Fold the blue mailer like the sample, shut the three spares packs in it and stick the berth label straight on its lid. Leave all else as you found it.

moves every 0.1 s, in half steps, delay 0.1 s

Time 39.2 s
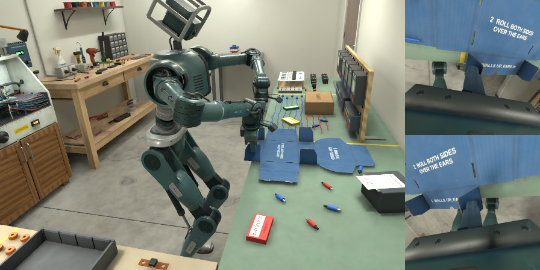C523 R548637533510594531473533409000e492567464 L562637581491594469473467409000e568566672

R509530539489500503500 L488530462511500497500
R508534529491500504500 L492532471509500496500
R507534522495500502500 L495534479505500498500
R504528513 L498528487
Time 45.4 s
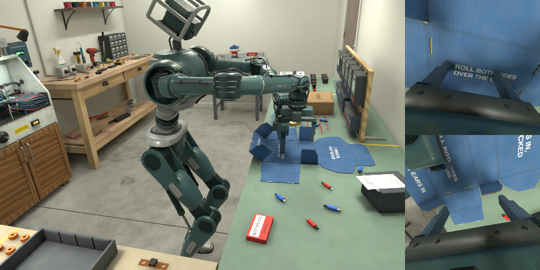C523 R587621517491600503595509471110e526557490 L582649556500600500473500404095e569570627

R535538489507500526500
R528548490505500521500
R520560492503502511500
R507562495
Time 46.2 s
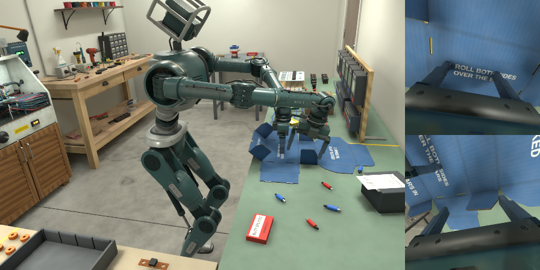C523 R592635516475597508592526471110e533568501 L582648557500600500472500404095e569570627

R469472507e480470465
R469474507501500503500 L502526505
R479486505
R489500503
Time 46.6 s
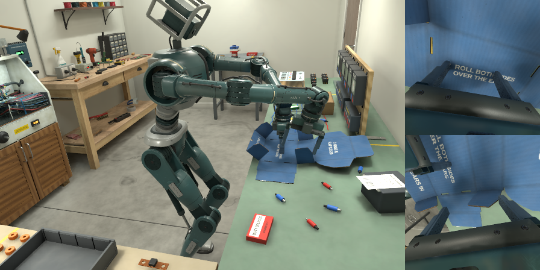C523 R587630517476597508592525471110e529563495 L582648557500600500471500404095e569570627

hold
hold
R474494507
R455484513
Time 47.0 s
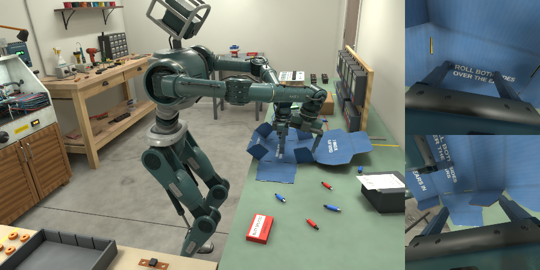C523 R585629518476597508592525471110e528563494 L582649557500600500471500404095e569570627

R440484516
R437492517
R437502517
R443512515e475494474
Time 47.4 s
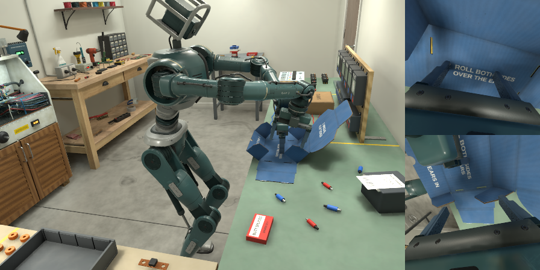C523 R574625522476597508593525472110e522560485 L582649557500600500471500404095e569570627

R445518514500500504500
R451522513499500502500
R459526510499500497500
R467528508497500492500
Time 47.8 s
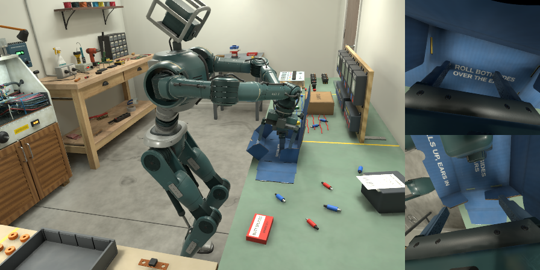C523 R564628525479597506593522472110e517559480 L582649557500600500471500404095e569571628

R476528503495500484500
R480530503494500481500
R486524502498500490500
R502522496501502498496
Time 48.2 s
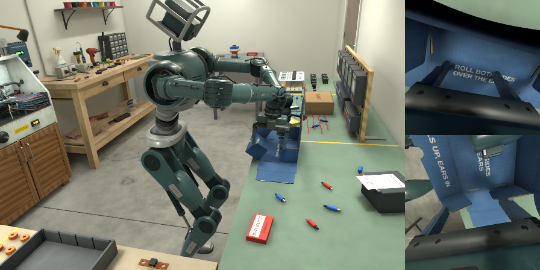C523 R560630526490599503595510472110e512559476 L582649557501600500471500404095e569571627

R512520495501502503500
R514520494502502505486
R517520493502500505500
R517520493501500507485
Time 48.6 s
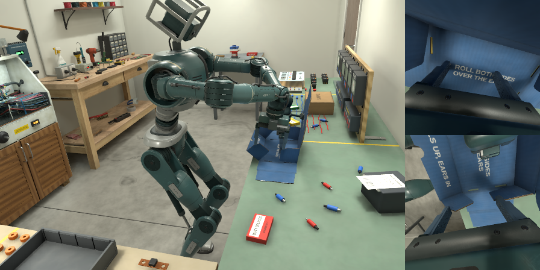C523 R562630525485599505595516472094e514559478 L582649557500600500471500404095e569571628

R519520494500502504500
R517522493501502503485
R518522491
R515524492500500500485
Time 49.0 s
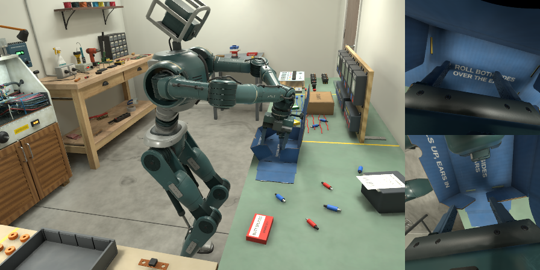C523 R565630524482598506594519472068e516560480 L582649557500600500471500404095e569571628

R517524493499500497500
R514522494498502495487
R514522494497502489500
R512520495496500487494
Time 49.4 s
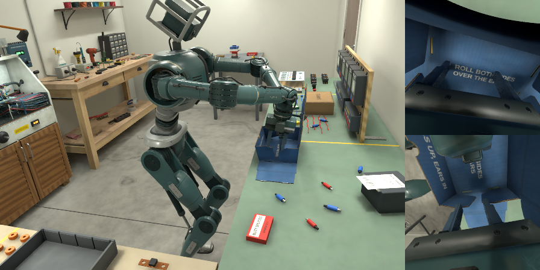C523 R567631524485599504595515471044e517561480 L582649557500600500471500404095e569571628

R512518495495500484500e489496490
R510514494495500484500e488492489
R507516495497500489500e494496495
hold
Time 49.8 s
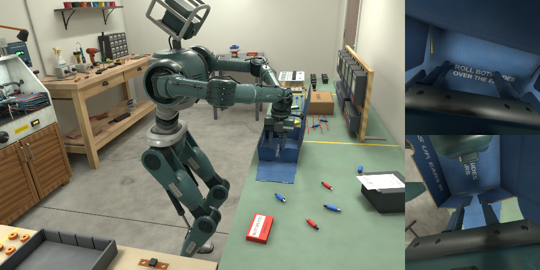C523 R569632523496600501596504471038e515559478 L582649557500600500471500404095e569570627

hold
R504518497502500501500 L499492511500498500460
R504520497503500504491 L497456519500498500460
R502520496502500505500 L499416529499500502460
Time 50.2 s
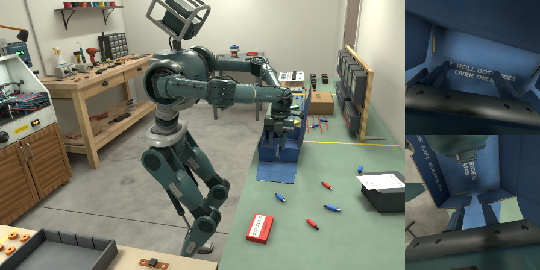C523 R569632523495600502596505471033e515559478 L581645559501600500472500404087e570567630

R500520496 L500404543499500502460
R502516496501502503500 L510420568500500500460
R502516496 L521446590502500501460
L530470603502500501460
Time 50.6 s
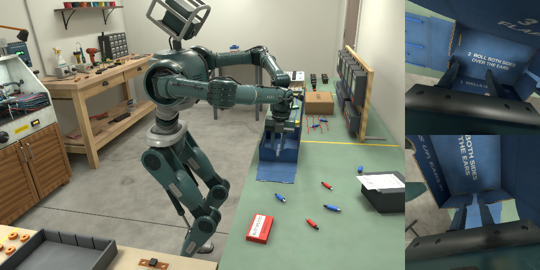C523 R569633523493600503595508471027e515560479 L583628572500600500472500404051e572557646

L533486610502500501460
L535504611501500503460e486494596
L538516610499500502467
L539526608500500500500
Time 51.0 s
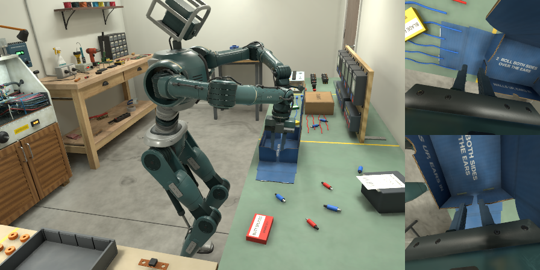C523 R569633523493600503595508471027e515560479 L590627596500600499472499404015e569556667

L539536603
L538550596502504501500
L535562585502508501500
L523572559
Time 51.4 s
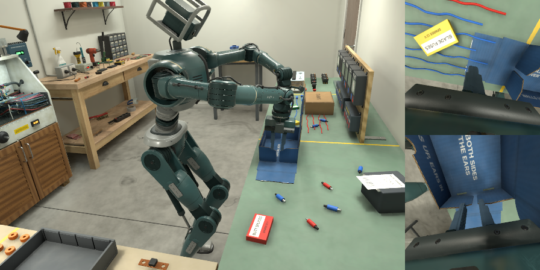C523 R569633523493600503595508471027e515560479 L598636617500600500469500405000e564561681

L514574530e496524507
L507562508
L502546501
L501526498
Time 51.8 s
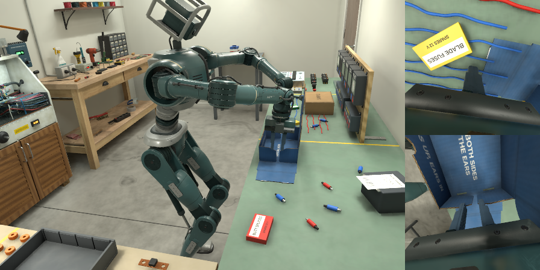C523 R569633523493600503595508471027e515560479 L599649621500600500468500405000e564566681

hold
hold
L496508487
R502516496 L491506475500498500500
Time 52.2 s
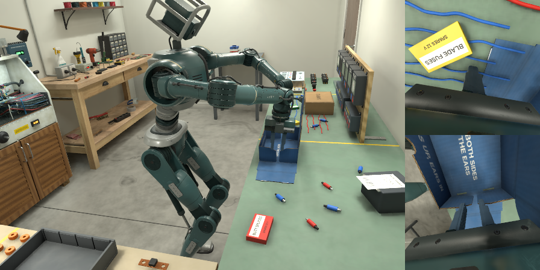C523 R569633523493600503595508471027e515560479 L599649621500600500469501405000e564566681

L489506469
L491506475
hold
L496504487
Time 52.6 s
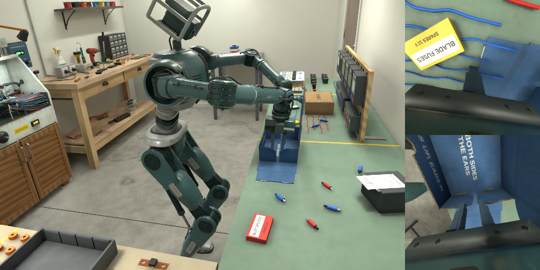C523 R569633523493600503595508471027e515560479 L598649617501600501469501405000e565566679

L498498490
L498490490
L497482489
L498476487
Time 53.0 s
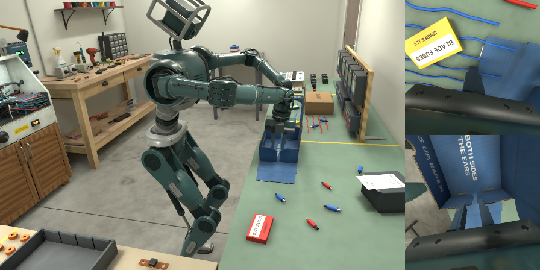C523 R569633523493600503595508471027e515560479 L597648616500600501469501405000e565565679

L497470485
L496462482
L494452477
L494444472
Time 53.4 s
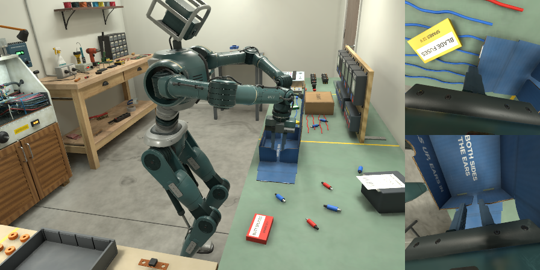C523 R569633523493600503595508471027e515560479 L597640615500600501470501405000e565562679

L492440464
L488438458
L486442452e507470477
L485446447e509470469
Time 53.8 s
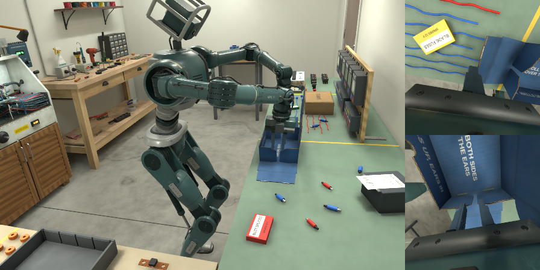C523 R569633523493600503595508471027e515560479 L595628607500600500469500405000e566557675

L484454444e510474463
L485466447
L491500466
L497532485
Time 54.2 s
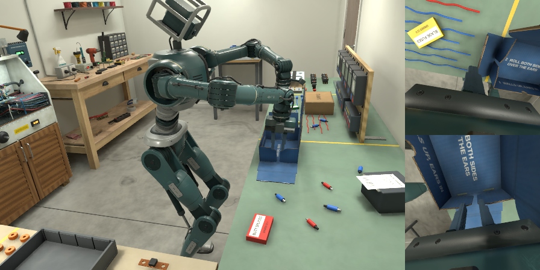C523 R569633523493600503595508471027e515560479 L592621598500600500469500405000e568553668

L498530483498500499500
L493508469497500496510
L493488458495500488506
L494482454494500481514
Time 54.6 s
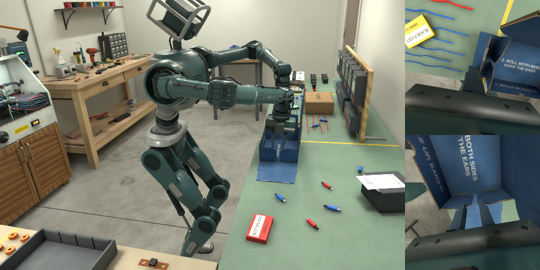C523 R569633523493600503595508471027e515560479 L590624593504600499469500405001e569554665

L496484451492500476500
L498492452491500475525
L500502457491500473500
L502512461491500473521
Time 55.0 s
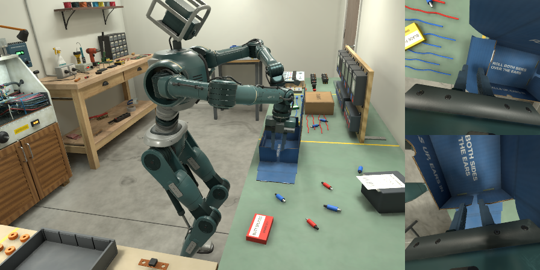C523 R569633523493600503595508471027e515560479 L589621583523597493469500405027e570552661

L501520467491500473500
L504526475491500473520
L506532480492500476500e504510484
L506536488493500478514
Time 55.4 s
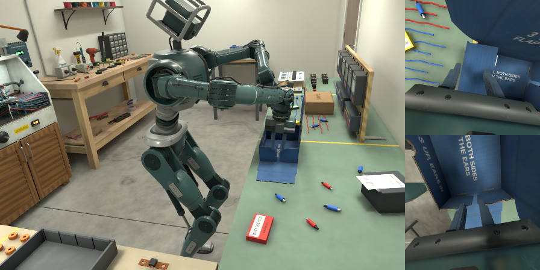C523 R569633523493600503595508471027e515560479 L589626577541590487469500405056e571554657

L506536489494500486500
L503534490497500492496
L500530487
L500532482502500501485
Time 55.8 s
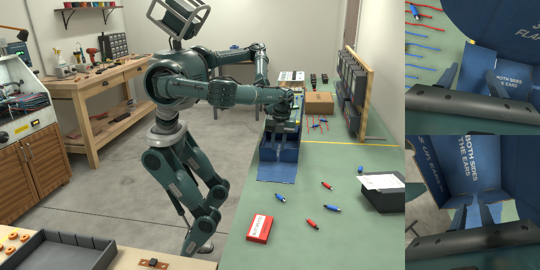C523 R569633523493600503595507471027e515560479 L589631575548586484469499405058e572557654

L500536487
L505540496502500501489
L504544505
L506552510505498503493
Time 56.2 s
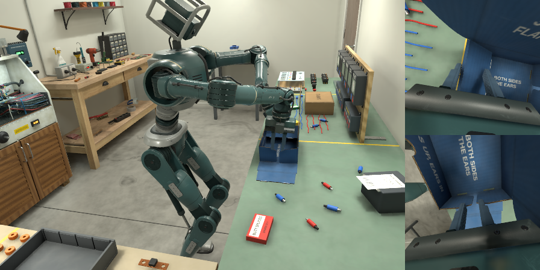C523 R569633523493600503595508471027e515560479 L589638573548586483469499405044e572561652

L504536505
L503528506502500501492
L503522511
L505516512500500500490
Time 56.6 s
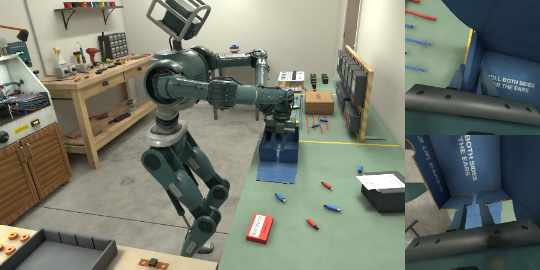C523 R569633523493600503595508471028e515560479 L590644575547587484469500405033e572564651

L505508512
L507502513501500498488
L508500515503500499500
L506500514
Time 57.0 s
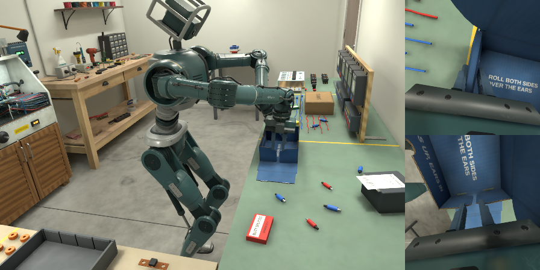C523 R569633523493600503595508471028e515560479 L590644576547586483469499405018e572565654

L504500509
hold
L504500505503498499492
hold
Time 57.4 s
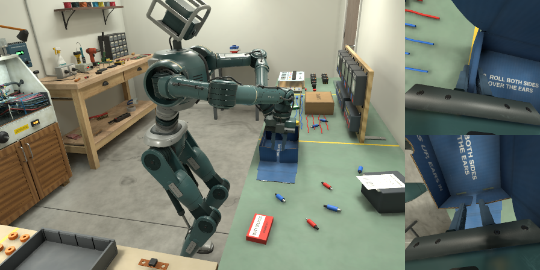C523 R569633523493600503595507471028e515560479 L590644577548586484469499405012e572564654

hold
hold
R496516498502500505500 L502508501
R496516500502500510500 L502514501502500501497
